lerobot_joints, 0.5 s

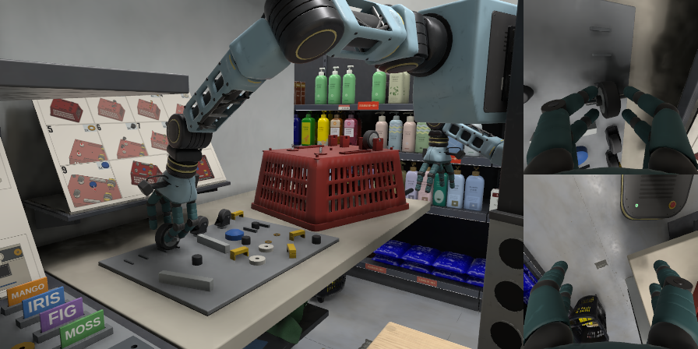R joints -11 15 7 126 18 -115 -86, 334 -301 47, 0 0 -100, 0 100 0, 112, tips 19 -66 131, 19 66 131, -19 66 131, -19 -66 131. L joints 78 107 -112 95 -94 36 11, 331 617 55, 33 12 -93, 88 32 36, 33, tips 19 25 131, 19 -25 131, -19 -25 131, -19 25 131. Torso joints 739. Base. Camera -444 859 303, 84 -52 -17, -52 -85 0
{"right_j1.pos": -11.2, "right_j2.pos": 15.1, "right_j3.pos": 7.1, "right_j4.pos": 125.9, "right_j5.pos": 17.9, "right_j6.pos": -115.1, "right_j7.pos": -86.4, "right_grip.pos": 100, "right_thumb_x.pos": 18.6, "right_thumb_y.pos": -65.8, "right_thumb_z.pos": 131.2, "right_index_x.pos": 18.6, "right_index_y.pos": 65.7, "right_index_z.pos": 131.2, "right_middle_x.pos": -18.6, "right_middle_y.pos": 65.7, "right_middle_z.pos": 131.2, "right_ring_x.pos": -18.6, "right_ring_y.pos": -65.7, "right_ring_z.pos": 131.2, "left_j1.pos": 78.5, "left_j2.pos": 107.1, "left_j3.pos": -111.8, "left_j4.pos": 95.3, "left_j5.pos": -93.9, "left_j6.pos": 36.3, "left_j7.pos": 10.5, "left_grip.pos": 30, "left_thumb_x.pos": 18.6, "left_thumb_y.pos": 24.5, "left_thumb_z.pos": 131.0, "left_index_x.pos": 18.6, "left_index_y.pos": -24.8, "left_index_z.pos": 131.2, "left_middle_x.pos": -18.6, "left_middle_y.pos": -24.8, "left_middle_z.pos": 131.3, "left_ring_x.pos": -18.6, "left_ring_y.pos": 24.5, "left_ring_z.pos": 130.8, "t1.pos": 738.6, "forward.pos": 0.0, "left.pos": 0.0, "turn_left.pos": 0.0}

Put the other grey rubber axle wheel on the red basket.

{"right_j1.pos": -11.2, "right_j2.pos": 15.1, "right_j3.pos": 7.1, "right_j4.pos": 125.9, "right_j5.pos": 17.9, "right_j6.pos": -115.1, "right_j7.pos": -86.4, "right_grip.pos": 100, "right_thumb_x.pos": 18.6, "right_thumb_y.pos": -65.8, "right_thumb_z.pos": 131.2, "right_index_x.pos": 18.6, "right_index_y.pos": 65.7, "right_index_z.pos": 131.2, "right_middle_x.pos": -18.6, "right_middle_y.pos": 65.7, "right_middle_z.pos": 131.2, "right_ring_x.pos": -18.6, "right_ring_y.pos": -65.7, "right_ring_z.pos": 131.2, "left_j1.pos": 78.5, "left_j2.pos": 107.1, "left_j3.pos": -111.8, "left_j4.pos": 95.3, "left_j5.pos": -93.9, "left_j6.pos": 36.3, "left_j7.pos": 10.5, "left_grip.pos": 4, "left_thumb_x.pos": 18.6, "left_thumb_y.pos": 13.8, "left_thumb_z.pos": 129.5, "left_index_x.pos": 18.6, "left_index_y.pos": -11.8, "left_index_z.pos": 128.9, "left_middle_x.pos": -18.6, "left_middle_y.pos": -11.3, "left_middle_z.pos": 129.1, "left_ring_x.pos": -18.6, "left_ring_y.pos": 12.0, "left_ring_z.pos": 128.8, "t1.pos": 738.6, "forward.pos": 0.0, "left.pos": 0.3, "turn_left.pos": 0.0}
